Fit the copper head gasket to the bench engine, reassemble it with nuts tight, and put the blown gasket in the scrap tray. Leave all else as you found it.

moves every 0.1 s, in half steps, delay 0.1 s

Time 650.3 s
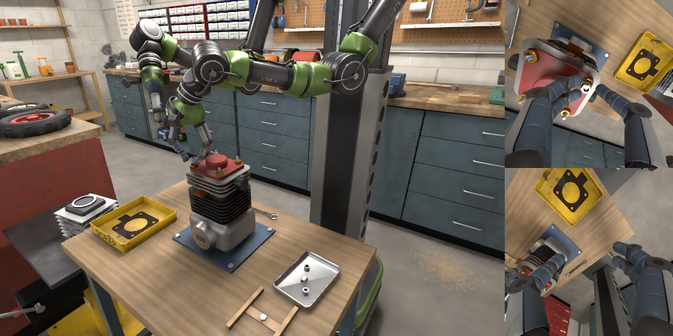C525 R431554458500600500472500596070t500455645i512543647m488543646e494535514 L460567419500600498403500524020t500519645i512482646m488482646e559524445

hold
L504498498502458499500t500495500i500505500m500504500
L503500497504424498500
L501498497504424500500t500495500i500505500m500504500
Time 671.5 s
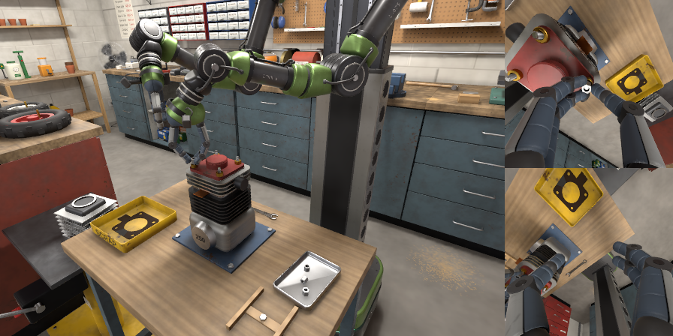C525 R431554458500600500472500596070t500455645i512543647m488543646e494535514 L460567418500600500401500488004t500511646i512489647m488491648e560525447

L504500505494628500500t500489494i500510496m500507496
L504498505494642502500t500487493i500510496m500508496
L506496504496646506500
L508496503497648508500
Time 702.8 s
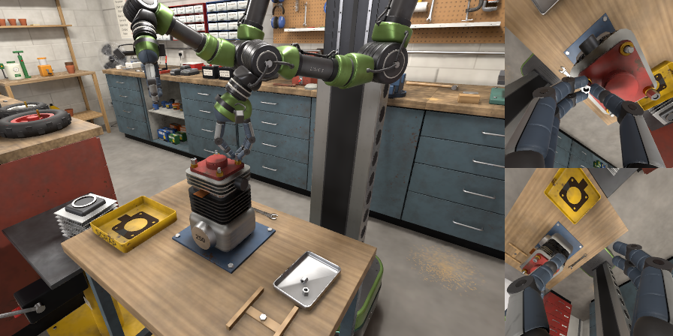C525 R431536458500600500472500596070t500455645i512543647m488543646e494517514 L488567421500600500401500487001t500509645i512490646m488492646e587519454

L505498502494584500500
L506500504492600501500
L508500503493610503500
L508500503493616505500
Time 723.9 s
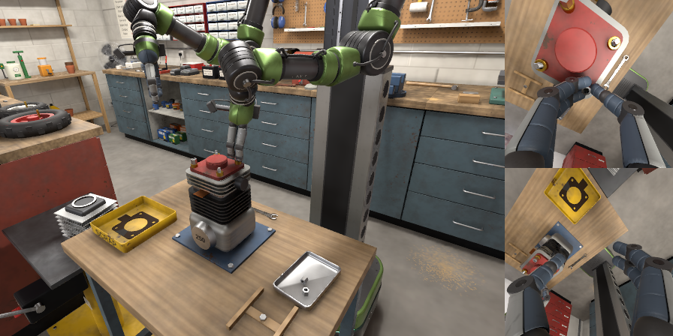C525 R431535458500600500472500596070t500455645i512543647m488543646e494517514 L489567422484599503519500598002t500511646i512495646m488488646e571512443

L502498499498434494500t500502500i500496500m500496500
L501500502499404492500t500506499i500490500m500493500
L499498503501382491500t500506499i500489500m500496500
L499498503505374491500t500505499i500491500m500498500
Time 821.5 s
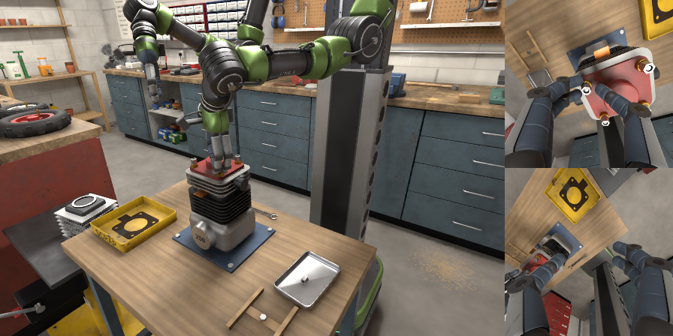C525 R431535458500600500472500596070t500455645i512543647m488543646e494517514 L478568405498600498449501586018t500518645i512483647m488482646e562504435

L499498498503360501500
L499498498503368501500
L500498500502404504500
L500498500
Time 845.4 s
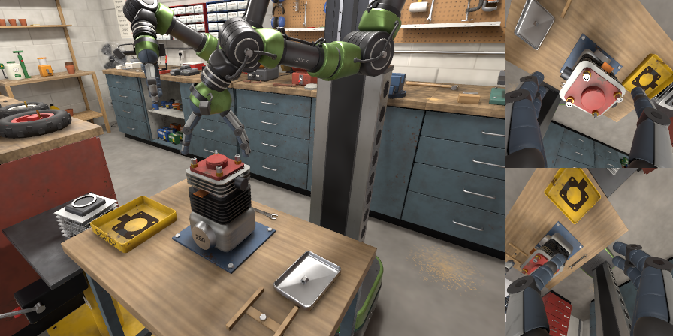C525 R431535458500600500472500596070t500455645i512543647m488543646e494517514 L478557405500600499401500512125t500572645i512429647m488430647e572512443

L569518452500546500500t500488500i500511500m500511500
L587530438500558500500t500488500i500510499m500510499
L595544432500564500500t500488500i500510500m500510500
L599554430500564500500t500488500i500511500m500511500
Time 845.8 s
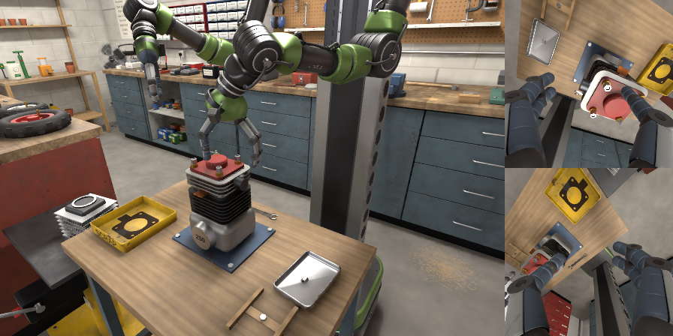C525 R431535458500600500472500596070t500455645i512543647m488543646e494517514 L489560397500600499407500536094t500556646i512444647m488444647e576513441

L596562434500564500500t500489496i500512498m500512498
L595568436500562500500t500488491i500511495m500511495
L593570437500562500500t500487485i500512488m500512488
L593570437500562500500t500488488i500512486m500512486
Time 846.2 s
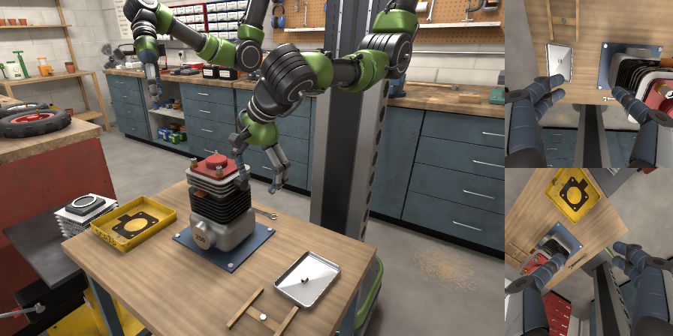C525 R431535458500600500472500596070t500455645i512543647m488543646e494517514 L504571387500600499425500567064t500540640i512459643m488459643e580513436

L591570438500562500500t500489492i500511489m500511489
L587566440499558498500t500490497i500510495m500510495
L575556451499550498500t500494499i500509498m500509498
L558542463499538498500t500495500i500505500m500505500
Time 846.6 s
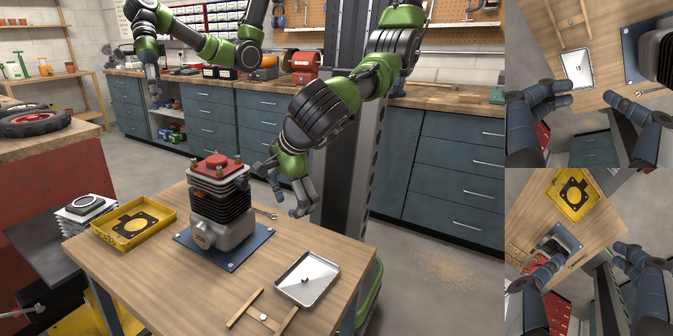C525 R431535458500600500472500596070t500455645i512543647m488543646e494517514 L519582377500600499452500588036t500526629i512473631m488473631e581511429

L536526478500524500500t500499500i500501500m500501500
Lt500496498i500502499m500502499
Lt500499499
Lt500496499i500503499m500503499
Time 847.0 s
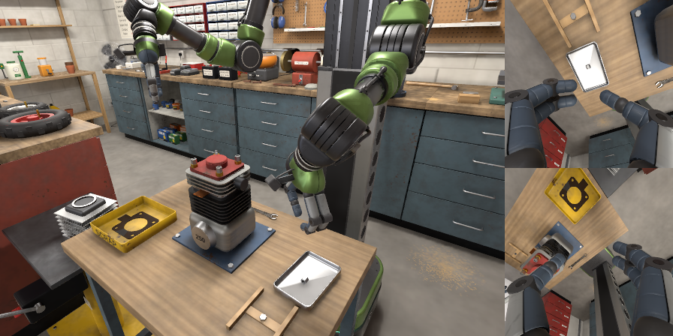C525 R431535458500600500472500596070t500455645i512543647m488543646e494517514 L525587373499600500464500593028t500522629i512477630m488477630e581509424

Lt500495498i500504499m500504499
Lt500501501i500499501m500499501
Li500499501m500499501
hold
L500498500
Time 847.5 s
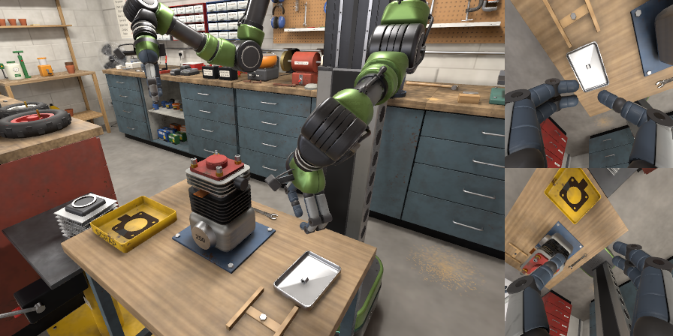C525 R431535458500600500472500596070t500455645i512543647m488543646e494517514 L525587373500600500464500593025t500521629i512479630m488479630e581509424

hold
hold
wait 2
R503506501e497506497 L503506501e496504495
R503518501e497518497 L503518501e496516495
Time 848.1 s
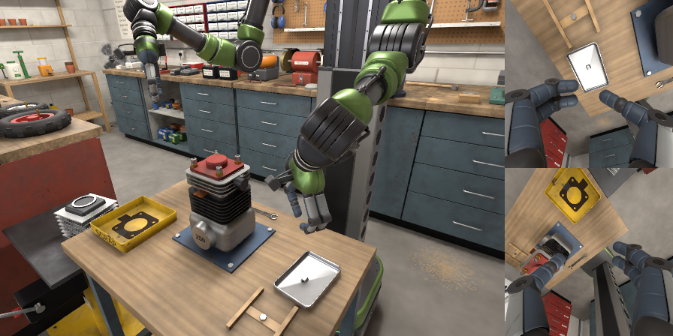C525 R431535458500600500472500596070t500455645i512543647m488543646e494517514 L524587373500600500464500593027t500522629i512478630m488478630e581508424

R503534501e497534497 L503534501e496532495
R503550501e499546498 L501550502e495542493
R503562501e500552500 L501562502e492546492
R501560502e500554500 L501560502e492548492
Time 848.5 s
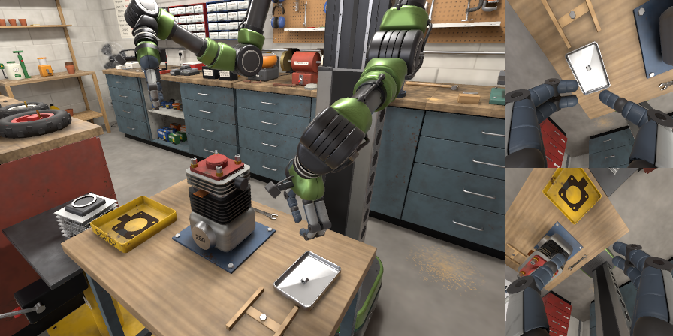C525 R431540458500600500472500596070t500455645i512543647m488543646e494521514 L524592373500600500464500593027t500522629i512478630m488478630e581513423

R501556502e497554499 L503556501e495548493
R501552502e497552499 L503552501e496550495
R503552501e497552499 L503552501e496550495
R503552503e497552499 L503552501e496550495
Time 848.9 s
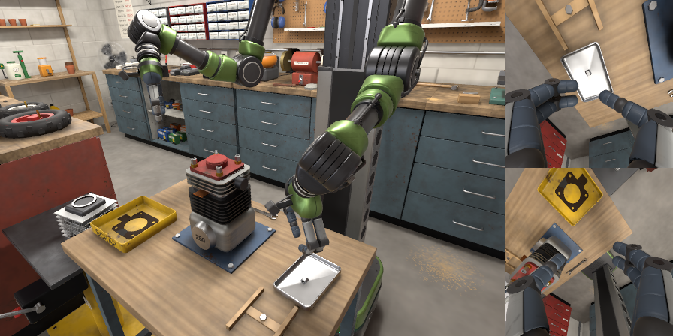C525 R431550458500600500472500596070t500455645i512543647m488543646e494530514 L524602373500600500464500593027t500522629i512478630m488478630e580521423

R503552501e497552499 L503552501e496550495
R503550501e497552497 L503550501e497550497
R503550501e497552497 L501550502e497550497
R503548501e497552497 L501548502e497550497
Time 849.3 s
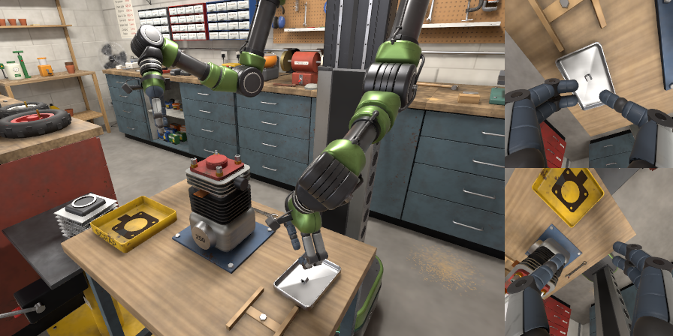C525 R431559458500600500472500596070t500455645i512543647m488543646e495538514 L524611372500600500464500593027t500522629i512478630m488478630e580529423

R503550501e497552497 L501550502e497550497
R503546501e495552498 L503546501e497552497
R503538501e491550495 L503538501e500554500
R503524501e491536495 L503524501e500538500
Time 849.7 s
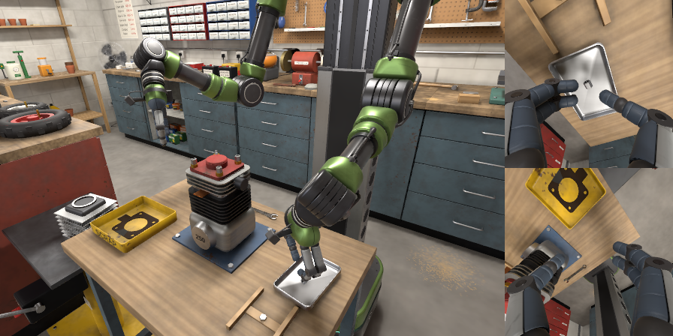C525 R431567458500600500472500596070t500455645i512543647m488543646e495547514 L524619373500600500464500593027t500522629i512478630m488478630e580538423

hold
hold
hold
L506516504500502500500
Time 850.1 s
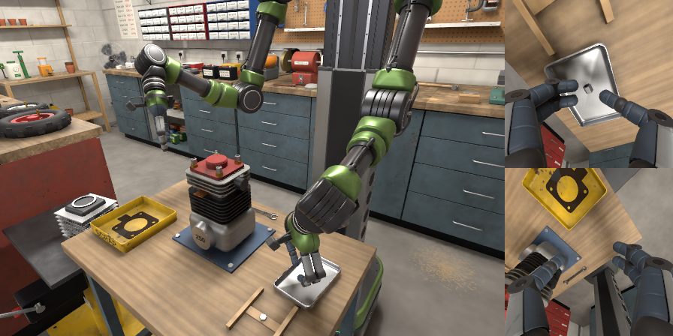C525 R431570458500600500472500596070t500455645i512543647m488543646e494552514 L524622372500600500464500593027t500522629i512478630m488478630e581543424

R501500502 L508532503500506500500
L508542503
L508540503502504499500
L505534502
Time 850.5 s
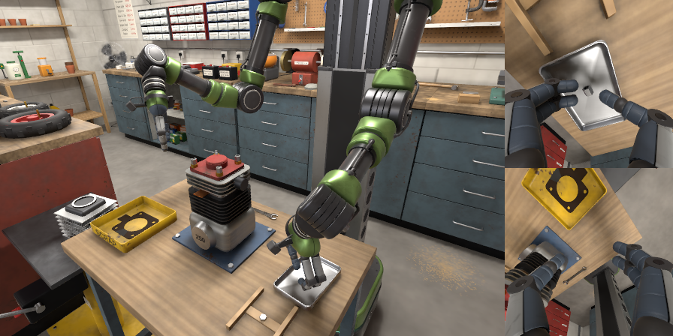C525 R431570458500600500472500596070t500455645i512543647m488543646e494552514 L525626373500600500466500594027t500522629i512478630m488478630e580542422

L505524502500502500500
L503514501
hold
hold
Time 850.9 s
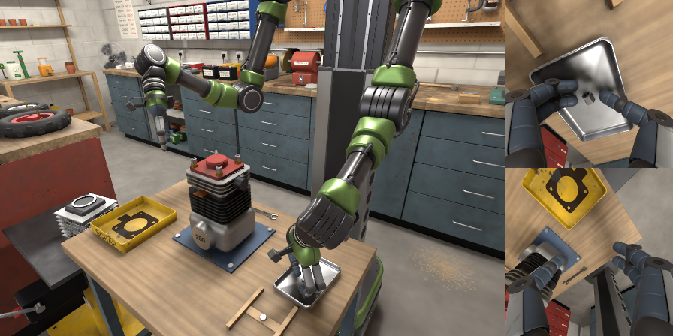C525 R431570458500600500472500596070t500455645i512543647m488543646e494552514 L525631373500600500467500595027t500522629i512478630m488478630e579541420

hold
Lt500501501
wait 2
Lt500496501i500505500m500505500
hold
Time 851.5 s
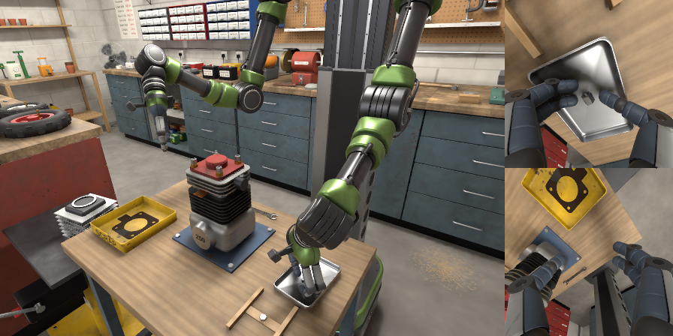C525 R431570458500600500472500596070t500455645i512543647m488543646e494552514 L525631373500600500468500595026t500522629i512478631m488479630e579541420

Lt500496501i500505500m500505500
Lt500496500i500505500m500505500
Lt500496500i500505500m500505500
Lt500496501i500505500m500505500
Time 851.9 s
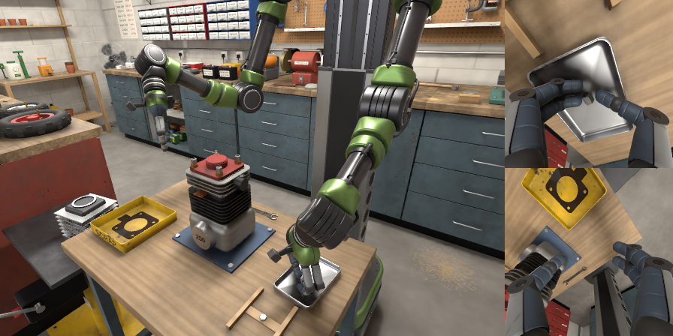C525 R431570458500600500472500596070t500455645i512543647m488543646e494552514 L525631373500600500468500595014t500516629i512485631m488485631e578541420

Lt500496501i500505500m500505500
Lt500501501i500505500m500501500
Li500505500
Li500505500m500499499
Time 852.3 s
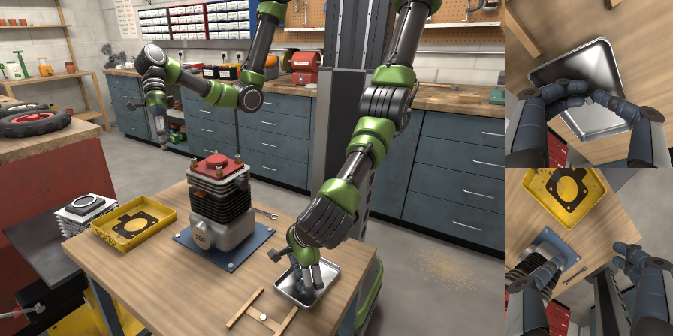C525 R431570458500600500472500596070t500455645i512543647m488543646e494552514 L525631373500600500468500595007t500514629i512491631m488488631e579541420

Lt500499500i500500499m500501499
R503498501 Lt500497499i500501499m500503499
Lm500504499
hold
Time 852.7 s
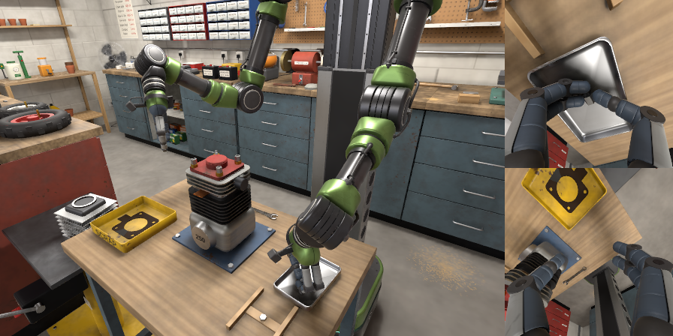C525 R431570458500600500472500596070t500455645i512543647m488543646e494552514 L525631373500600500468500595005t500513628i512493630m488488631e579541420

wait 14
L503494501
L503486501
L503470501
L502458504t500498500m500503499
L501450502t500497499i500501499
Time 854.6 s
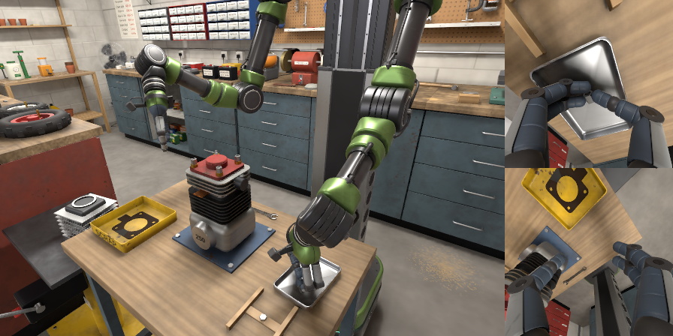C525 R431570458500600500472500596070t500455645i512543647m488543646e494552514 L525629373500600500468500595004t500512628i512494630m488489630e579542421

L501452502i500502499m500504498
L503466501t500497499m500505498
L503480501t500497498i500502499
Lt500496498i500502499m500506497
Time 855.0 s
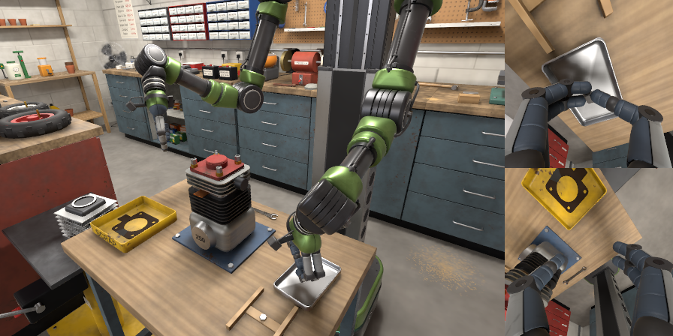C525 R431570458500600500472500596070t500455645i512543647m488543646e494552514 L525622373500600500468500595002t500511628i512495629m488489631e581544424

Lt500496498i500502499m500507496
hold
Li500502500
Lm500508496
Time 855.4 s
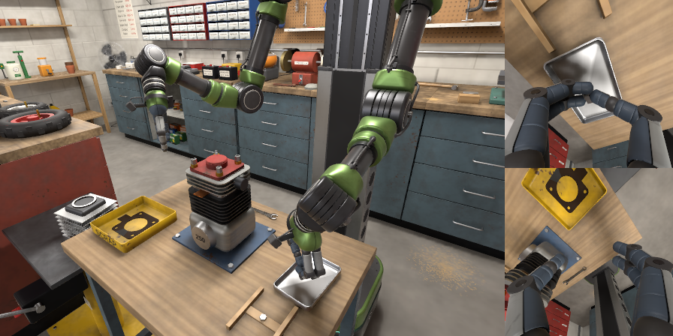C525 R431570458500600500472500596070t500455645i512543647m488543646e494552514 L525621373500600500468500595000t500510627i512497628m488489631e581544424

hold
L501498508498498505500
L500498522491496515500
L503496538483494527500
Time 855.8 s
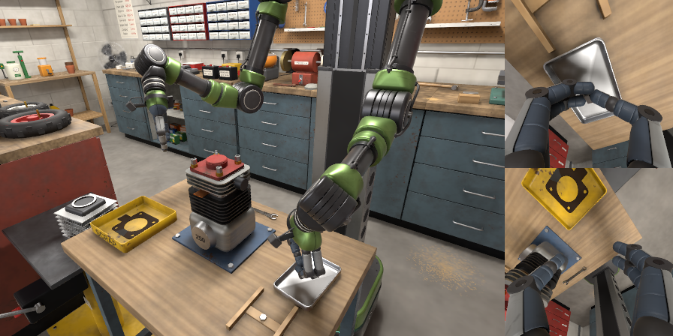C525 R431570458500600500472500596070t500455645i512543647m488543646e494552514 L525621373499600499467500594000t500510628i512498628m488489632e581544424

L503494555475492539500
L504492568470492547500
L504492572467492551500
L505492574465492551500t500496499m500509495
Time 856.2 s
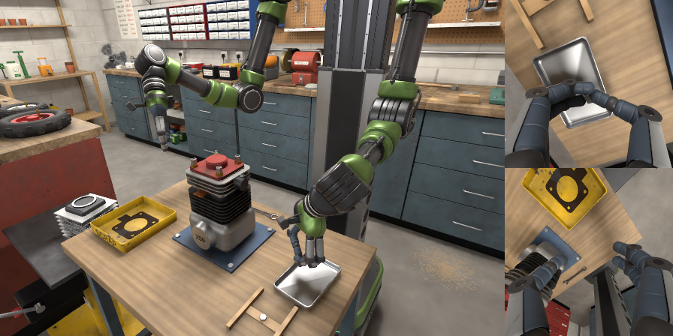C525 R431570458500600500472500596070t500455645i512543647m488543646e494552514 L525620381479597485463506593000t500510628i512498628m488489632e593553440

L502492573463494552500
L502492573463496550500
L502492573463496550500
L505494574460496549500
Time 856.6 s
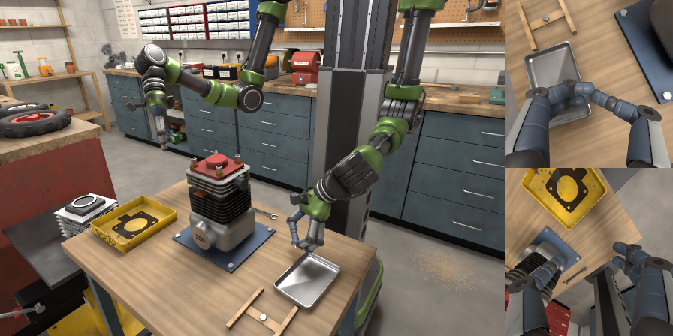C525 R431570458500600500472500596070t500455645i512543647m488543646e494552514 L524619393454582466457513589000t500510628i512498628m488489632e608558461

L505494574460498549500
L505494574459500547500
L505494569460500545500
L505498563465500541500
